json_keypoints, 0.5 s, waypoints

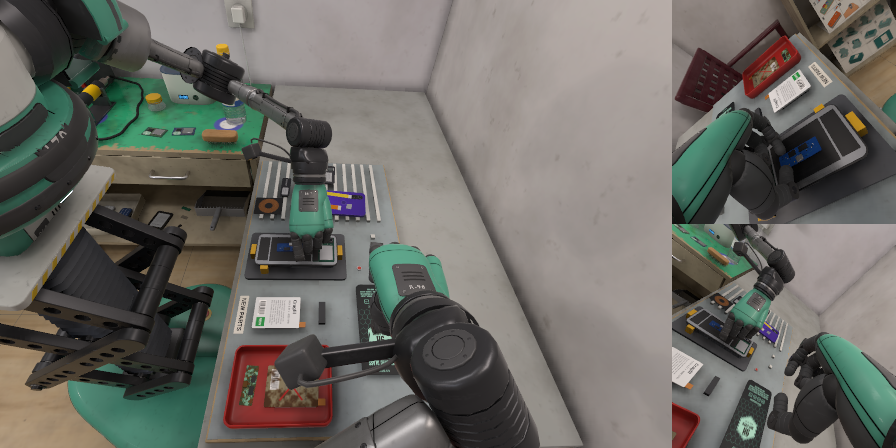R 535 -144 182, -1 25 -97, 1 97 25, 12, tips 17 28 106, 17 66 108, 6 44 74, -10 40 66, -22 39 59. L 431 32 38, 0 -2 -100, -4 100 -2, 6, tips 18 -32 106, 18 -61 108, 7 -44 65, -10 -42 58, -22 -41 52. Base. Camera 457 -335 538, 6 65 -75, 100 -2 6
{"right": {"points": [535.2, -174.8, 297.7, 534.4, -160.0, 177.6, 534.7, -128.7, 185.8], "thumb": [17.1, 27.6, 106.5], "index": [17.3, 66.3, 107.6], "middle": [6.4, 43.5, 74.4], "ring": [-9.7, 40.1, 65.9], "little": [-21.6, 38.7, 59.1]}, "left": {"points": [430.2, 34.3, 157.9, 430.2, 44.9, 37.7, 431.1, 19.0, 38.2], "thumb": [17.7, -31.7, 106.3], "index": [18.3, -61.4, 108.2], "middle": [6.7, -44.1, 65.1], "ring": [-10.1, -42.0, 57.6], "little": [-21.7, -40.9, 52.5]}, "base": [0.0, 0.0, 0.000]}

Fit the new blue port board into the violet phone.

{"right": {"points": [535.2, -174.9, 297.8, 534.5, -159.3, 177.8, 534.7, -129.5, 185.6], "thumb": [31.6, 35.6, 108.0], "index": [16.3, 75.3, 113.1], "middle": [5.9, 44.0, 81.9], "ring": [-9.8, 39.6, 68.3], "little": [-21.0, 38.7, 60.1]}, "left": {"points": [430.3, 34.2, 161.6, 430.4, 41.9, 41.4, 431.1, 21.9, 41.8], "thumb": [18.0, -34.0, 104.9], "index": [18.9, -57.6, 106.6], "middle": [6.7, -44.1, 65.0], "ring": [-10.1, -42.3, 57.3], "little": [-21.3, -40.8, 53.0]}, "base": [0.1, 0.1, 0.000]}
